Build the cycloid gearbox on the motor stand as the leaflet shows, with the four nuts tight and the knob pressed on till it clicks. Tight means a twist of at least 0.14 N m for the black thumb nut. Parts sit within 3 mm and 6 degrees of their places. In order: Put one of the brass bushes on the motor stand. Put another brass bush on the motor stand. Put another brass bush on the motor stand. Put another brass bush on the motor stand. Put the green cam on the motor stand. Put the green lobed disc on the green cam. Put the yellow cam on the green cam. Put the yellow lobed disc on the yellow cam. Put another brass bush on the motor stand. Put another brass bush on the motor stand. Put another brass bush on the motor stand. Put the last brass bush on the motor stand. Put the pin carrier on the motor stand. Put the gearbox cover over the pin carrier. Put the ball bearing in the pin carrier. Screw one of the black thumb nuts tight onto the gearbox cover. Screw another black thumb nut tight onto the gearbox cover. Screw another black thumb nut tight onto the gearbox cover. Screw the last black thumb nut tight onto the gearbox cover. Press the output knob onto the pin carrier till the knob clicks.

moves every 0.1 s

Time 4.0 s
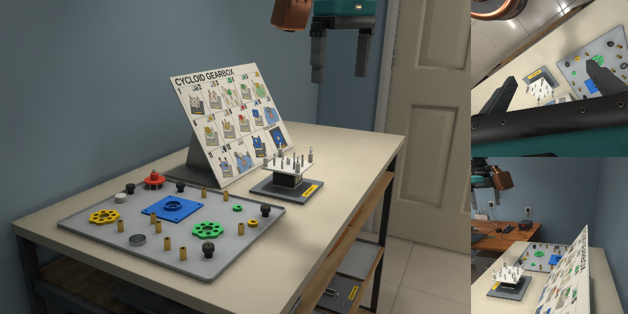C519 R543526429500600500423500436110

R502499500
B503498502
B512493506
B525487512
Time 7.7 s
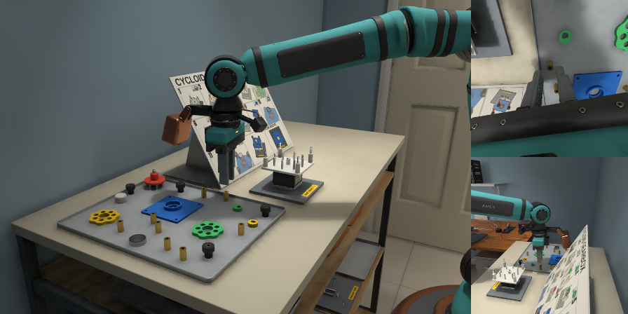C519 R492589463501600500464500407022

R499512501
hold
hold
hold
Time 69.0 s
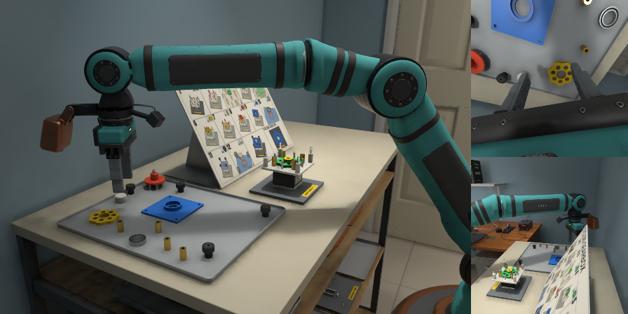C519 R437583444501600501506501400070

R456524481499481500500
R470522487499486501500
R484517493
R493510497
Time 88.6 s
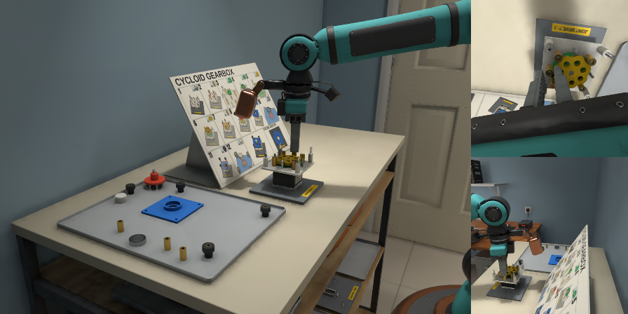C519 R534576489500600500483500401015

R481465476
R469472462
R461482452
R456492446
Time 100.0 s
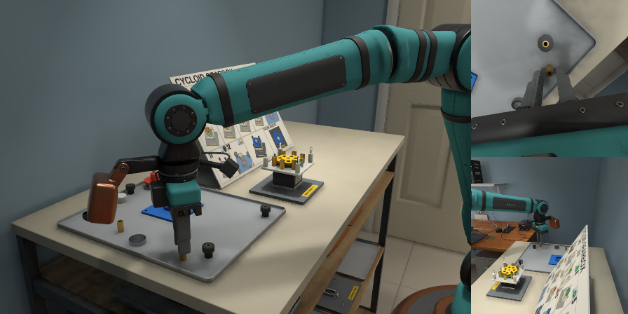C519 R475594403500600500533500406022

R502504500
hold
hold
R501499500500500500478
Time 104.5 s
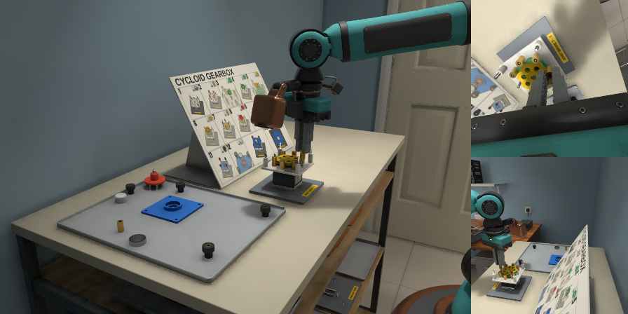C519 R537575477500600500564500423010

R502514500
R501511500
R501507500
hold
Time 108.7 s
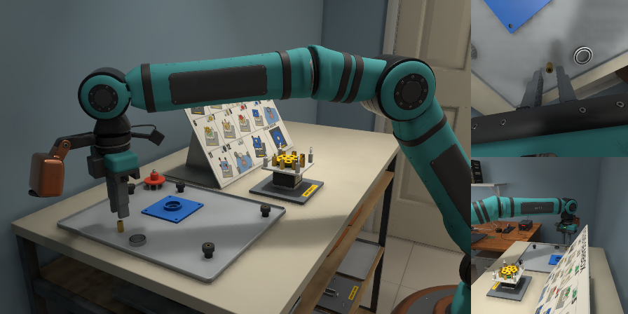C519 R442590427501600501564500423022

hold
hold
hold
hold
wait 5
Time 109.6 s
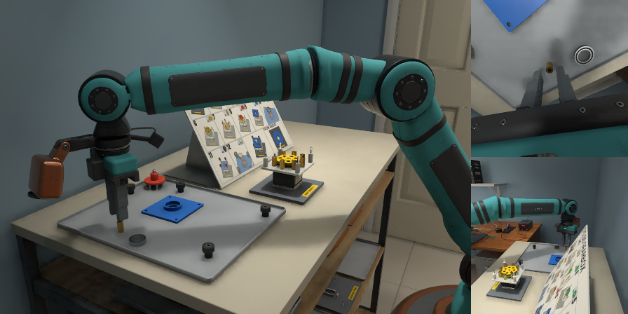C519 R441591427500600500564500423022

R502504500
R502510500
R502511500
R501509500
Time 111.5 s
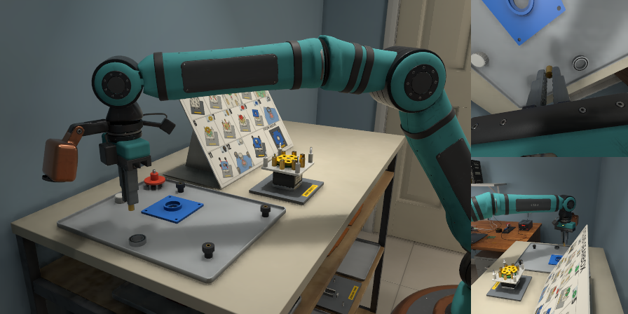C519 R448584432500600500564500423010

R558473542
R561476544
R562476544
R562477545
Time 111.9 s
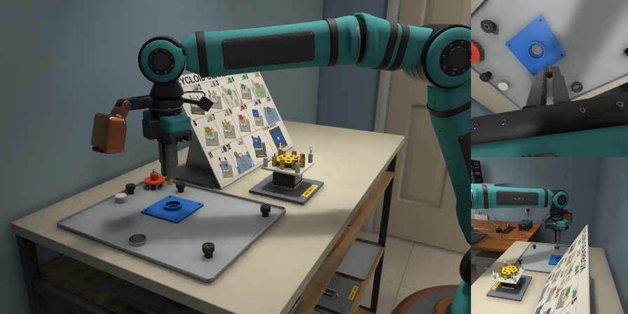C519 R466576445500600500564500423010

R561477545
R561477545
R562478545
R562479545
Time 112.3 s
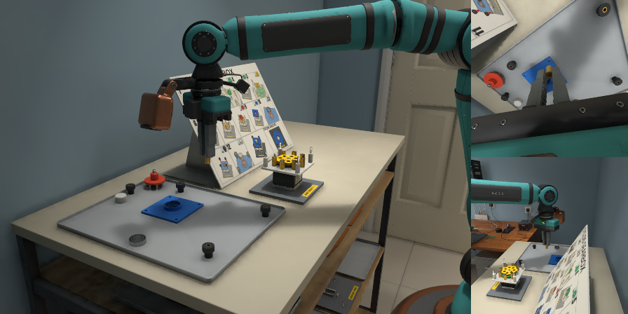C519 R485570459500600500564500423010

R563482545
R563485545
R563490545
R562494545
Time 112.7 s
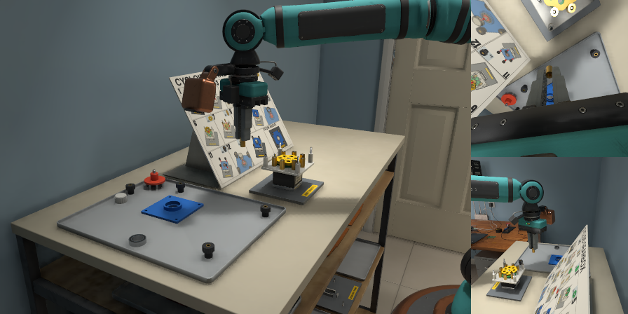C519 R504565473500600500564500424010

R555501540
R546506533
R532509523
R519509514
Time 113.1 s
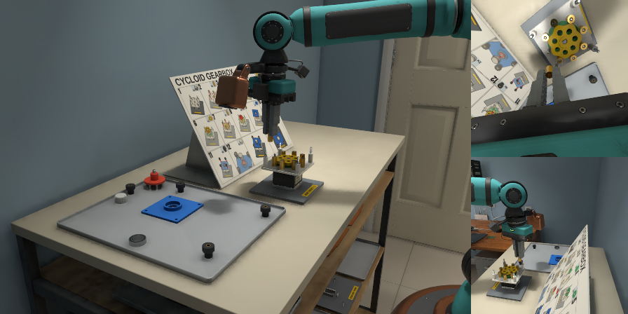C519 R518566484500600500564500423010

R510506506
hold
R502501501
hold
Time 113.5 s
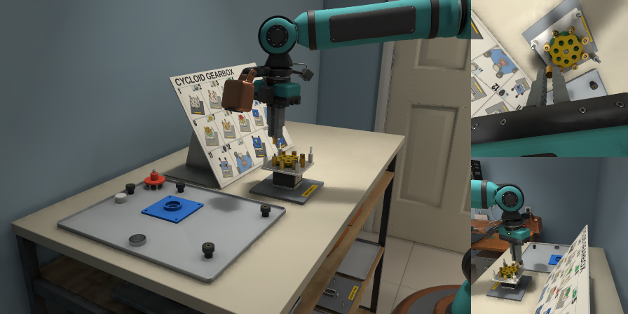C519 R521568486500600500564500423010

hold
hold
R502508500
R502516500
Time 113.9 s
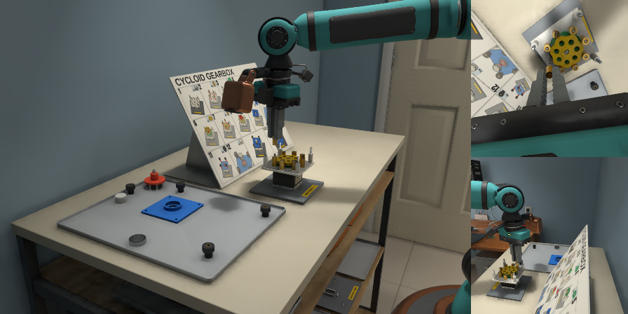C519 R521569486500600500564500423010

R502521500
R502519500
R501517500
R502515500
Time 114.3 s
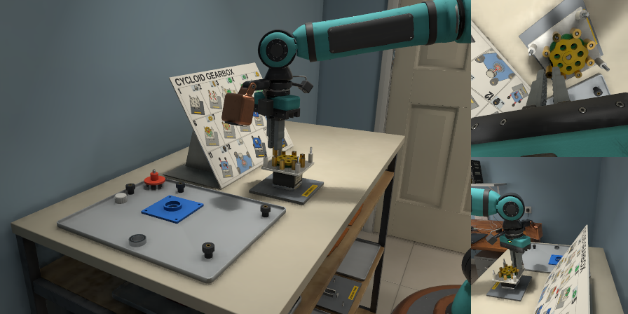C519 R521576486500600500564500423010

R501513500
R501511500
hold
hold
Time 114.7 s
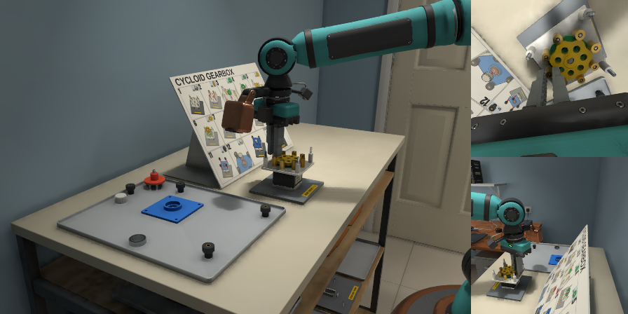C519 R521580486500600500564500423010

hold
hold
R502499500500500500515
R502499500500500500505
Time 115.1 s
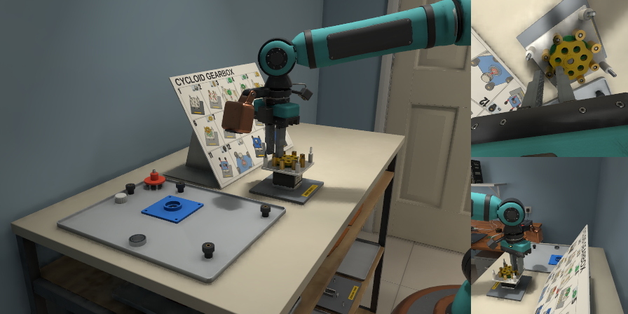C519 R521580486500600500564500423026

hold
hold
R501497500
R501487500
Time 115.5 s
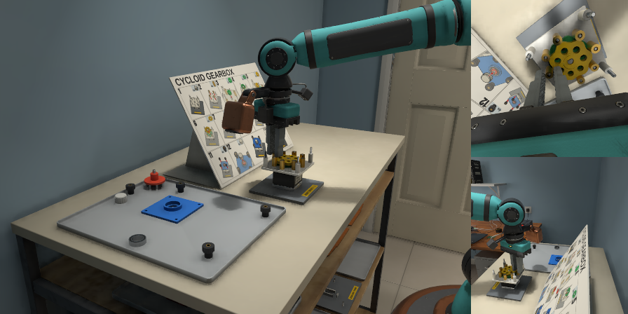C519 R521580486500600500564500423015

R499476499
R487468490500504501500
R473467480500509500503
R457475469500513500500
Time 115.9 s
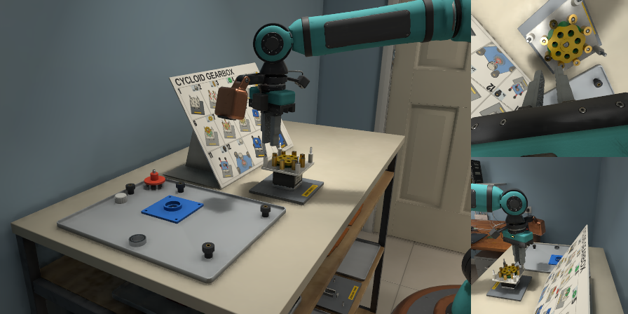C519 R516571483500600500560500420018

R447485461500515500500
R441494459500516500500
R437499460500516500503
R433503469500516500500
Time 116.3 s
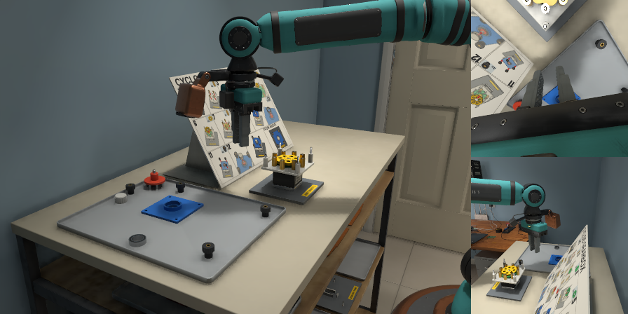C519 R500568472501600500548500412021

R430506479500516501500
R429509493500516501500
R429512507500516501504
R431515520500515501500
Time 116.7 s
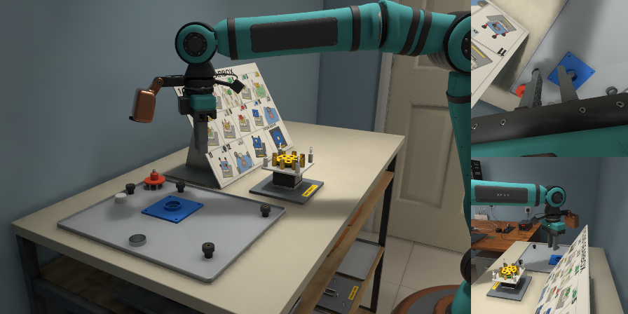C519 R475572469501600501530500404025

R434517530500516501500
R437519536500516501500
R441520537500515500503
R450523532500514500500
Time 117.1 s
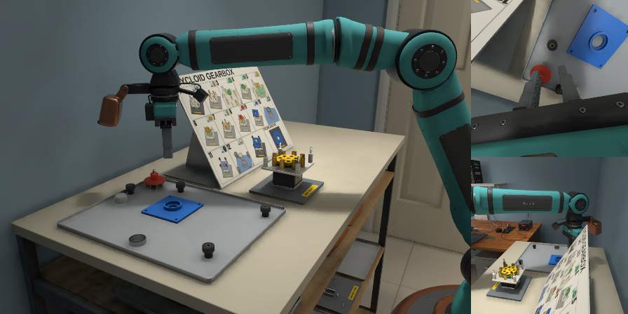C519 R455578479501600500513500401028

R461525524500511500500
R476522514500507501500
R488516507
R496509503
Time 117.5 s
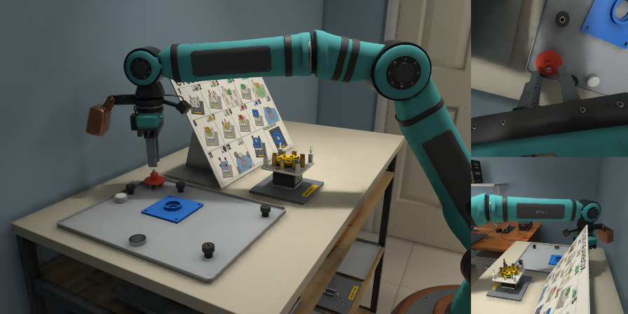C519 R447585484501600500505500400028

hold
hold
hold
hold
R501507500
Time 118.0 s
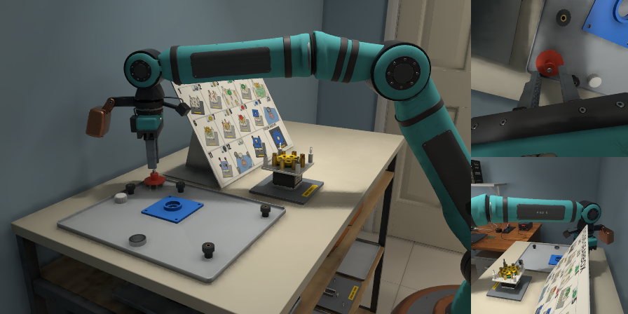C519 R447586484500600500505500400028

R501516500
R501522500
R501521500
R501515500
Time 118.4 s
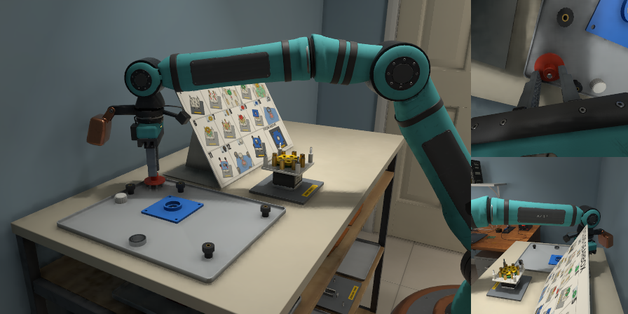C519 R447591484500600500505500400028

R501508500
hold
hold
hold
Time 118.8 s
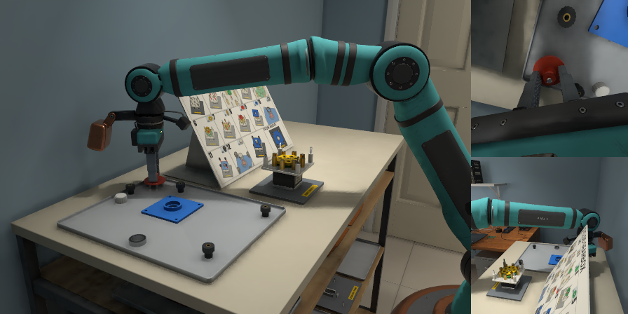C519 R447594484500600500505500400028

R501499500500501500471
hold
hold
hold
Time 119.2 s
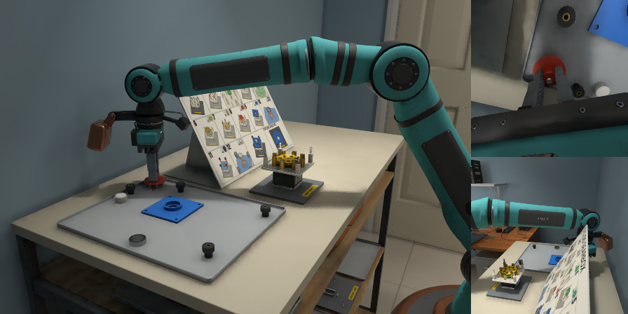C519 R447594484500600500504500400018

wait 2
R502488500500499500500
R504477499
R514463492500497500500
R527455484500495500500
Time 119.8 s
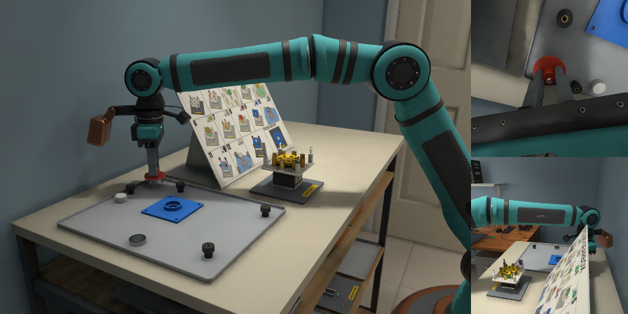C519 R447589484501600500506500400018

R540455475500493501500
R550460469500492500500
R555465466500492500500
R558468464500492500500
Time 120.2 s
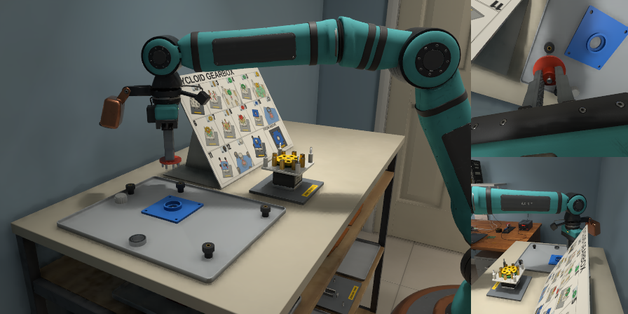C519 R461577475500600501514501401018

R561469467500492500500
R563471471500492500500
R567473480500492500500
R569477489499492499500
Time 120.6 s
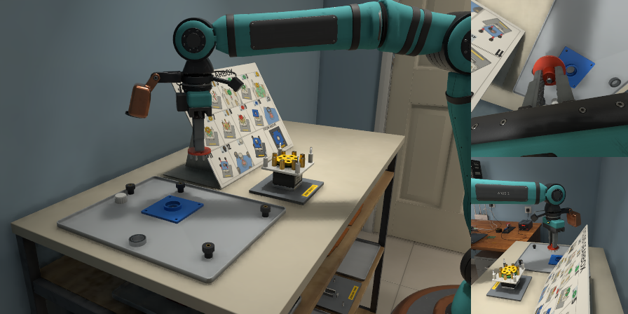C519 R479568465500600501522501402018

R571482501499492499500
R571486512499492499500
R570491523500492500500
R569494530500492500500
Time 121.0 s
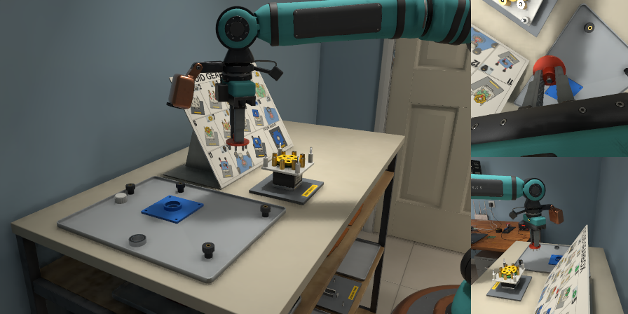C519 R501564467500600500531500405018

R567498534500492500500
R564500535500492500500
R556504530500493500500
R547508524501494500500
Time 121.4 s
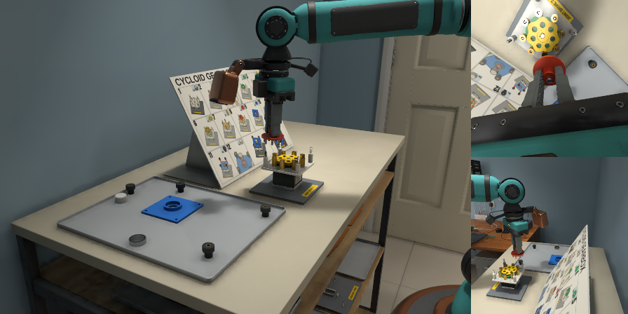C519 R521564477500600500539500408018

R532509516
R520508509
R510505504
hold
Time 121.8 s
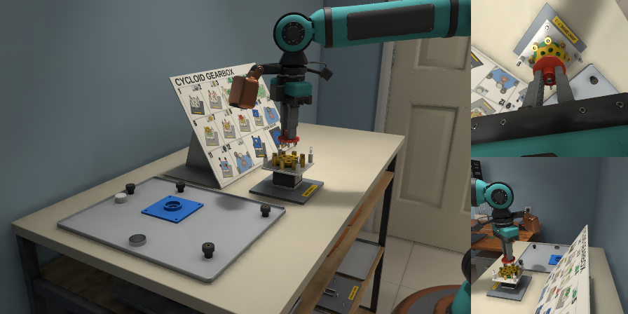C519 R529567481500600500542500409018

R502500500
hold
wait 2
R502508500
R502516500
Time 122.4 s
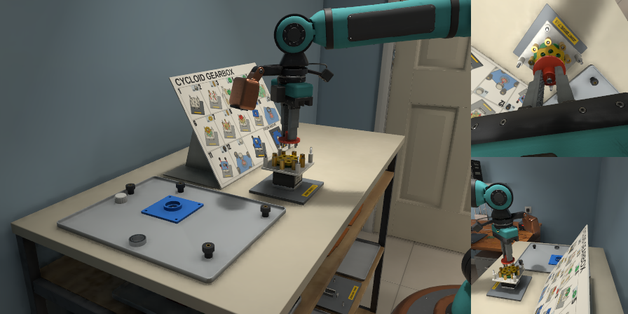C519 R529567481500600501542501409018

R502522500
R502522500
R501519500
R501515500
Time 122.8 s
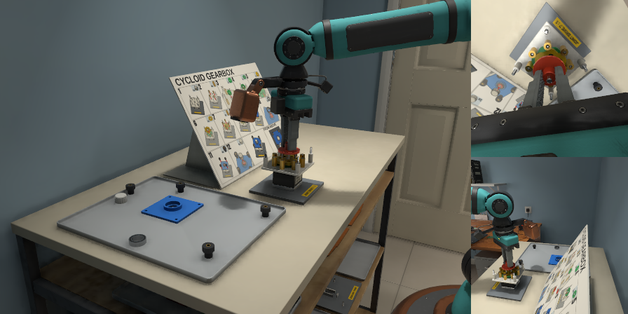C519 R529574481500600501542501409018

R501511500
R501507500
hold
hold
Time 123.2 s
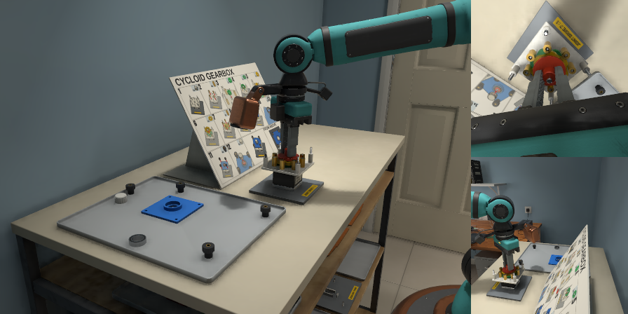C519 R529578481500600501542501409018

hold
hold
R502499500500500500514
R502499500500500500507
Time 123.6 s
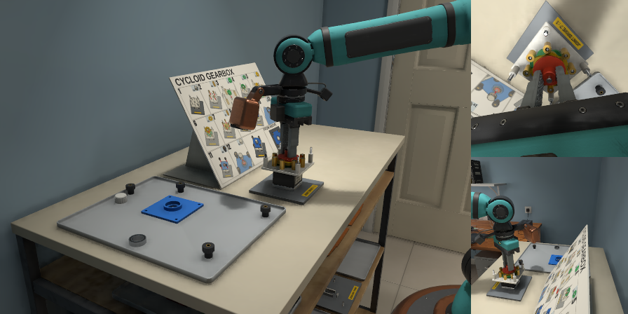C519 R529578481500600501542501409031

hold
hold
R501497501
R501490501
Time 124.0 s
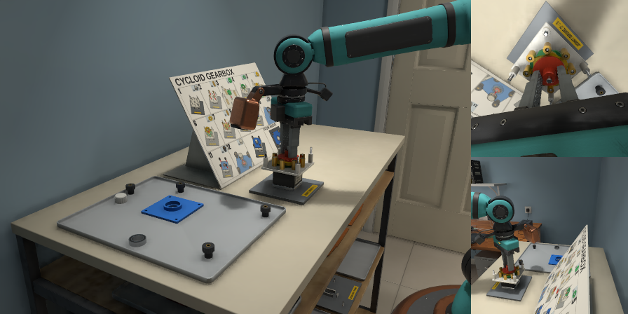C519 R529578481500600501542501409025

R499481500
R492471496
R481465490500501500503
R465470483500503500500
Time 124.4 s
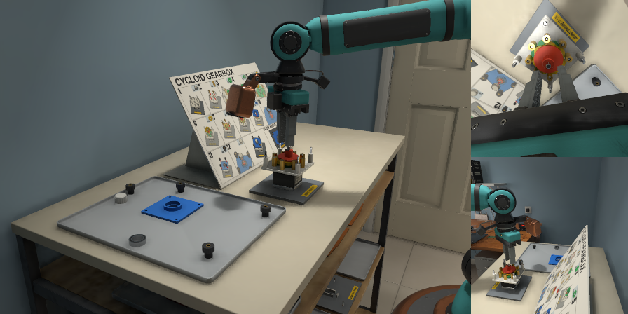C519 R526569480500600501541501409028

R451480477500504500505
R442492472500504500500
R437500470500504500503
R437507470499504500500
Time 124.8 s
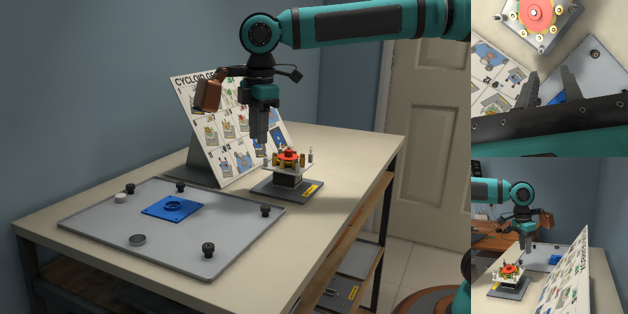C519 R508567472500600501537501407034

R437512470499504500504
R439518471499504500500
R439522471500504501503
R441526472500504501500
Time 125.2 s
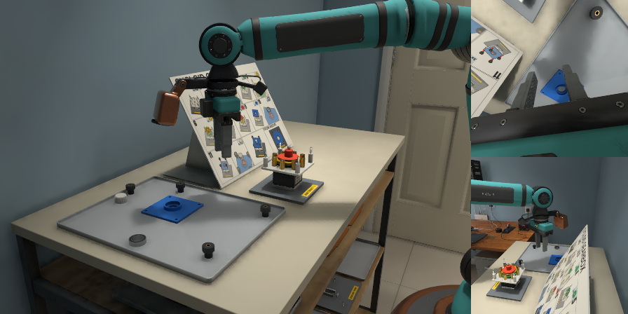C519 R490571464501600500534500406041

R441528472500504501503
R443531473500504501500
R446533474500504501504
R456533479
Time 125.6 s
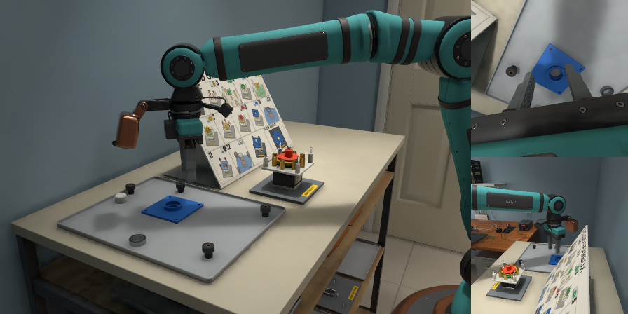C519 R470582455501600501529501404048

R468531485
R481523491499501500500
R491516495
hold
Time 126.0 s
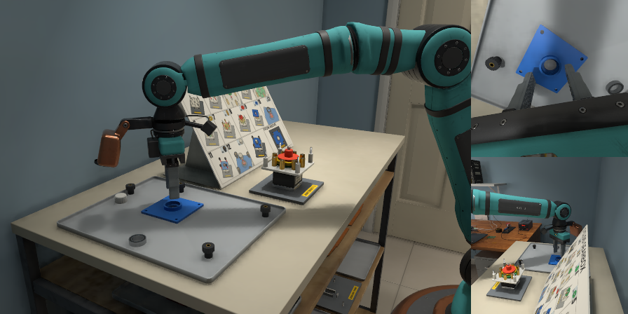C519 R463590452501600500528500404048

R499503499500501501500
hold
hold
hold
R502508500
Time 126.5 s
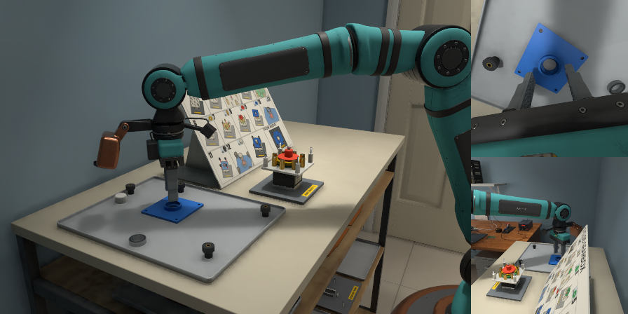C519 R463591451500600500527500404048

R502517500
R502521500
R501517500
R501510500
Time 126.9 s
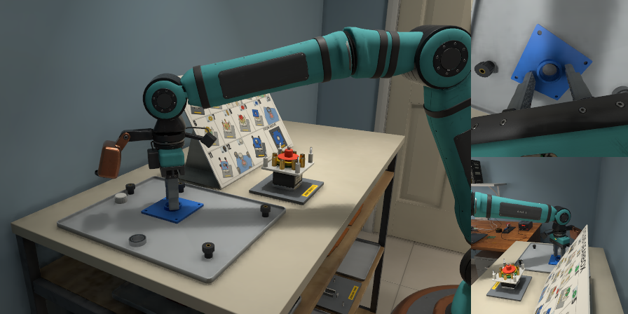C519 R463597451500600500527500404048

hold
hold
R501499500500500500460
R501498500500500500460
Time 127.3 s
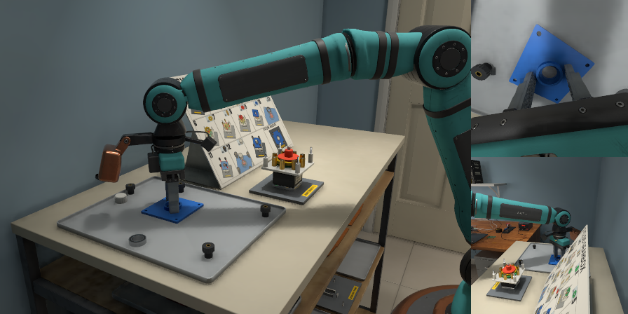C519 R463598451500600500527500404047

R501498500500500500461
hold
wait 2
R502487500
R502474500
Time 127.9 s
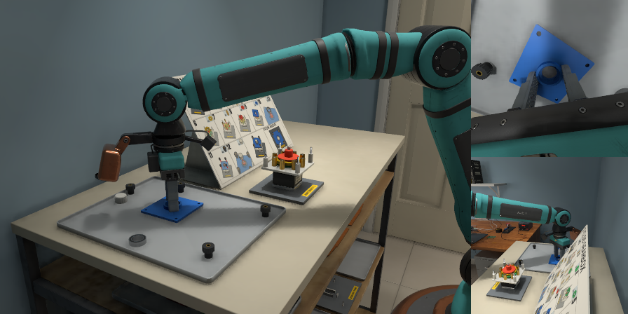C519 R463598451500600500527500404039

R502454500
R503440501
R509432504
R519432509
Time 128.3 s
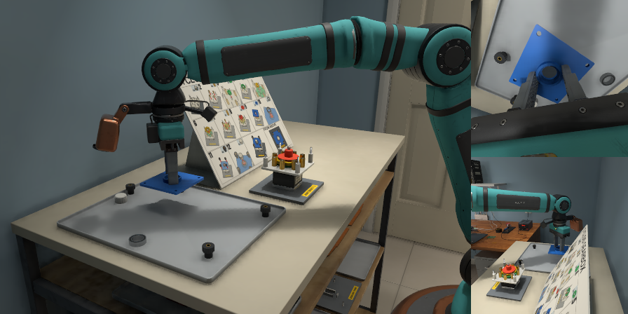C519 R464579452500600500527500404039

R537445516
R552460523
R564475529
R569484532
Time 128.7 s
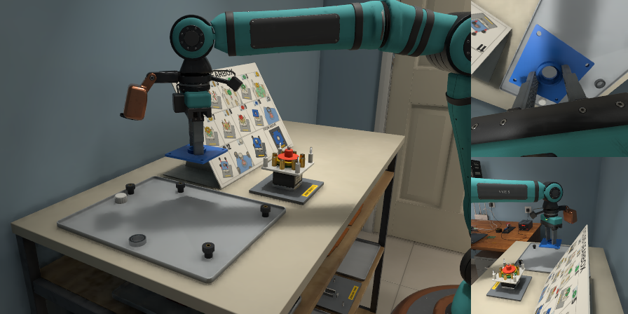C519 R476568458500600500527500404039

R571490533
R571493532
R572495532
R572496532
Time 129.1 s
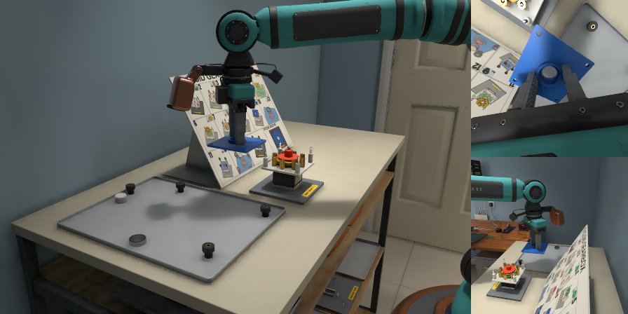C519 R501565469500600500527500404039

R572498532500501500500
R571500532
R563504529
R553507524
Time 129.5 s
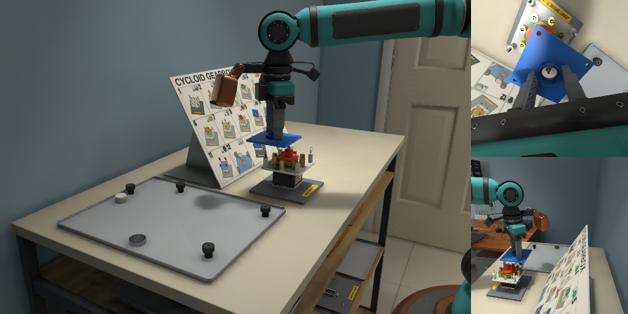C519 R522566478500600500526500403039

R536509516
R522509509
hold
hold
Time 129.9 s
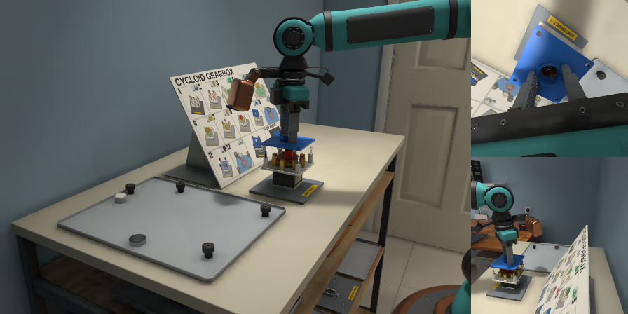C519 R529569481500600500526500403039

hold
hold
R502506500
R502513500
R502517500
